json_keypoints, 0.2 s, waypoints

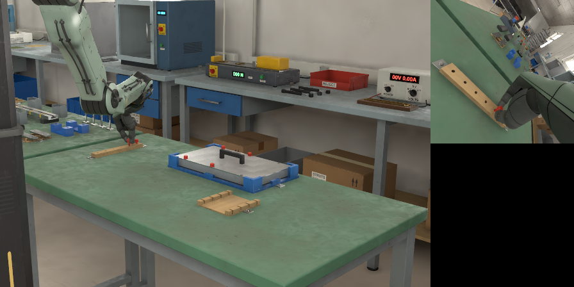R 517 514 42, 23 5 -97, -20 98 0, 0, tips 19 43 148, 21 70 150, 8 52 83, -13 49 74. Base. Camera -479 -1552 624, 54 80 -26, 83 -56 0
{"arm": {"points": [489.3, 508.2, 158.6, 519.5, 504.1, 42.1, 515.4, 523.7, 42.1], "thumb": [19.5, 42.7, 148.2], "index": [21.4, 70.0, 150.4], "middle": [8.3, 52.2, 83.1], "ring": [-13.2, 48.8, 73.7]}, "base": [0.0, 0.0, 0.000]}

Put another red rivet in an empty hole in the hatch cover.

{"arm": {"points": [491.3, 499.4, 190.7, 521.1, 495.4, 74.0, 517.1, 515.2, 74.1], "thumb": [20.4, 54.5, 144.1], "index": [23.4, 56.3, 146.0], "middle": [8.3, 52.2, 79.1], "ring": [-13.2, 49.2, 70.8]}, "base": [-0.1, 0.0, 0.000]}
